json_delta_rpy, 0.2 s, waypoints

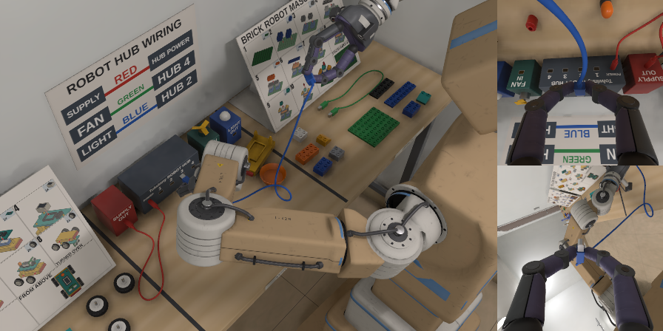R 326 143 489, 8 89 -45, -40 -39 -83, 6, tips 0 -11 146, 0 12 146. L 521 319 120, 63 1 -77, -3 100 -1, 8, tips 0 12 146, 0 -12 146. Base. Camera -134 737 1152, 45 -42 -78, -69 -73 -1

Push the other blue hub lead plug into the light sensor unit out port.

{"right": {"position": {"x": 1.2, "y": -8.4, "z": 12.2}, "rotation": {"roll": 0.4, "pitch": 0.4, "yaw": 0.1}, "grip": 0.00, "thumb": {"thumb_x": 0.0, "thumb_y": 11.3, "thumb_z": -5.2}, "index": {"index_x": 0.0, "index_y": -17.1, "index_z": -8.0}}, "left": {"position": {"x": 13.4, "y": -1.8, "z": -47.1}, "rotation": {"roll": 0.1, "pitch": 0.5, "yaw": 0.5}, "grip": 0.00, "thumb": {"thumb_x": 0.0, "thumb_y": -24.0, "thumb_z": -12.3}, "index": {"index_x": 0.0, "index_y": 35.0, "index_z": -22.0}}, "base": {"forward": 0.0, "left": -0.6, "turn_left": 0.0}}
